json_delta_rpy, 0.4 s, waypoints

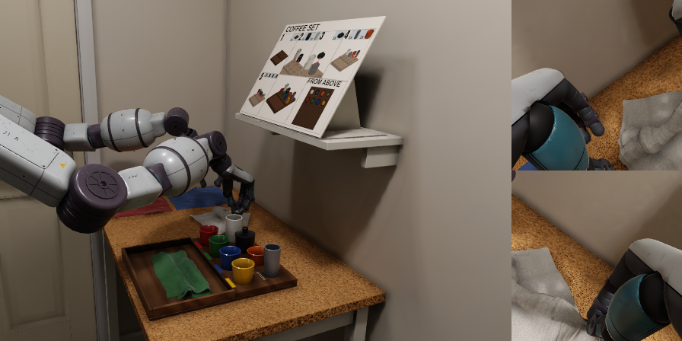R 892 -135 86, 0 0 -100, 100 -3 0, 0, tips 20 49 153, 26 63 154, 6 60 153. L 901 66 122, 0 -1 -100, -98 20 0, 32, tips 21 -32 153, 30 -84 155, 6 -85 154. Base. Camera 190 -1264 570, 55 80 -26, 83 -56 4

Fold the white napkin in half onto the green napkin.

{"right": {"position": {"x": 14.5, "y": -7.5, "z": -21.3}, "rotation": {"roll": 0.0, "pitch": -0.2, "yaw": 0.0}, "thumb": {"thumb_x": 5.1, "thumb_y": 28.0, "thumb_z": -11.9}, "index": {"index_x": 3.2, "index_y": -18.0, "index_z": -8.0}, "middle": {"middle_x": 0.6, "middle_y": -6.9, "middle_z": -3.9}}, "left": {"position": {"x": 10.1, "y": -5.4, "z": -10.9}, "rotation": {"roll": 0.0, "pitch": -0.1, "yaw": 0.0}, "grip": 0.37, "thumb": {"thumb_x": -0.1, "thumb_y": 7.7, "thumb_z": 0.0}, "index": {"index_x": -0.1, "index_y": -7.2, "index_z": 0.0}, "middle": {"middle_x": 0.0, "middle_y": -6.2, "middle_z": 0.0}}, "base": {"forward": 0.0, "left": 0.1, "turn_left": 0.0}}
